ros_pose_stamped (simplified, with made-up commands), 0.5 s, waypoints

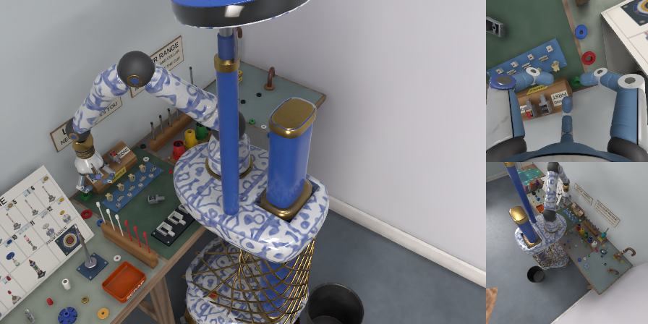R 424 282 134, 1 0 -100, 78 62 0, 44, tips 0 -30 132, 26 15 133, -26 15 133. Base. Camera -625 876 1376, 40 -56 -72, -81 -58 0
pose: {position: {x: 0.4244, y: 0.2816, z: 0.1337}, orientation: {x: 0.434, y: 0.901, z: 0.001, w: 0.003}}
gripper: {position: 0.0441}
thumb: {thumb_x: 0.0000, thumb_y: -0.0305, thumb_z: 0.1324}
index: {index_x: 0.0259, index_y: 0.0149, index_z: 0.1328}
middle: {middle_x: -0.0257, middle_y: 0.0149, middle_z: 0.1327}
base: {forward: 0.0000, left: 0.0000, turn_left: 0.000}

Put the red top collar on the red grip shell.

pose: {position: {x: 0.4572, y: 0.3143, z: 0.0548}, orientation: {x: 0.536, y: 0.844, z: 0.002, w: 0.001}}
gripper: {position: 0.0470}
thumb: {thumb_x: 0.0000, thumb_y: -0.0314, thumb_z: 0.1324}
index: {index_x: 0.0275, index_y: 0.0157, index_z: 0.1328}
middle: {middle_x: -0.0273, middle_y: 0.0158, middle_z: 0.1327}
base: {forward: -0.0001, left: 0.0002, turn_left: 0.000}
